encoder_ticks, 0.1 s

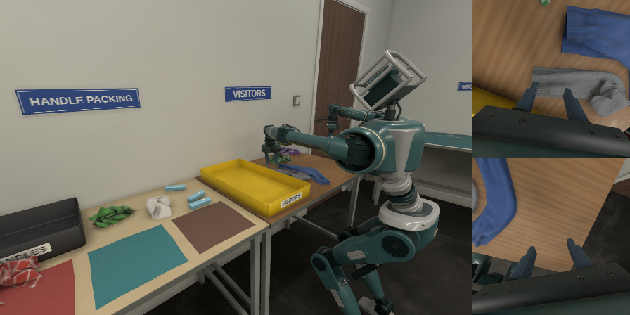R joints 99 59 -81 109 -80 103 21, 420 -269 952, 1 0 -100, 51 -86 0, 61. L joints 95 10 -103 47 -73 87 -35, 593 97 842, -9 -4 -99, -94 -34 10, 50. Torso joints 280. Base. Camera -289 1059 1287, 76 -58 -30, -61 -79 -2
3172,2722,1123,3293,1135,3224,2290,61,3125,2162,872,2581,1218,3038,1653,50,280,0,0,2048

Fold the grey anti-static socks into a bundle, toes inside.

3172,2722,1123,3293,1135,3224,2290,61,3113,2152,861,2550,1200,3010,1680,50,280,0,0,2048
